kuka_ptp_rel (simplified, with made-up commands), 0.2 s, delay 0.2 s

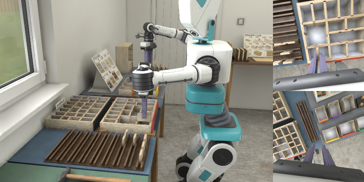R joints 119 72 -101 106 -76 104 62, 399 -379 239, 0 0 -100, -45 -89 0, 30. L joints 89 36 -95 122 -94 86 89, 351 108 80, 0 0 -100, 3 -100 0, 9. Torso joints 331. Base. Camera 151 1437 666, 17 -93 -32, -98 -18 0

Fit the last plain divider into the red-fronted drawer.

L: PTP_REL {A1 -0.04, A2 -0.07, A3 -0.02, A4 -0.06, A5 -0.04, A6 -0.02, A7 0.02}
L: GRIP(0.0)
